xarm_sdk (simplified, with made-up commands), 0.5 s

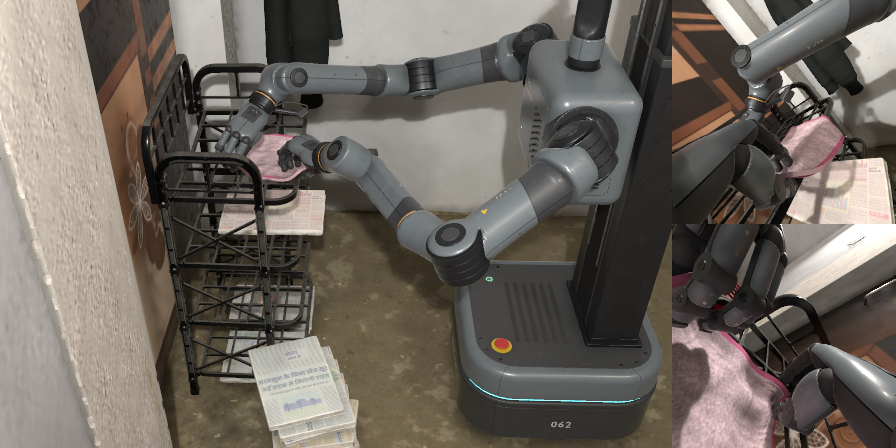R 769 -81 617, 43 16 -89, 28 91 30, 16, tips 17 31 123, 25 63 125, 6 63 124, -14 63 121. L 617 -60 617, 32 -34 -88, -58 66 -47, 17, tips 17 -31 123, 25 -63 125, 6 -66 125, -14 -63 121. Camera 468 1401 1544, 4 -80 -59, -100 -4 -1
right.set_servo_cartesian([769.2, -80.8, 617.3, 161.4, 20.6, 156.3])
right.set_gripper_position(138)
right.move_thumb(16.9, 30.7, 122.9)
right.move_index(24.9, 62.9, 124.9)
right.move_middle(5.6, 62.6, 124.2)
right.move_ring(-14.0, 63.2, 121.0)
left.set_servo_cartesian([617.4, -59.9, 617.3, -151.7, 0.8, -138.2])
left.set_gripper_position(152)
left.move_thumb(16.9, -30.5, 123.1)
left.move_index(24.9, -62.6, 124.9)
left.move_middle(5.6, -65.7, 124.6)
left.move_ring(-14.0, -63.0, 121.1)

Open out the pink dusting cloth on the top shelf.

right.set_servo_cartesian([769.1, -80.9, 617.2, 161.4, 20.6, 156.3])
right.set_gripper_position(228)
right.move_thumb(17.5, 25.2, 123.0)
right.move_index(25.4, 66.9, 124.7)
right.move_middle(5.6, 67.6, 124.2)
right.move_ring(-13.9, 66.9, 120.9)
left.set_servo_cartesian([617.4, -60.1, 617.3, -151.7, 0.8, -138.2])
left.set_gripper_position(211)
left.move_thumb(16.9, -26.0, 123.3)
left.move_index(25.5, -67.1, 124.5)
left.move_middle(5.6, -66.6, 124.9)
left.move_ring(-14.2, -67.1, 121.1)
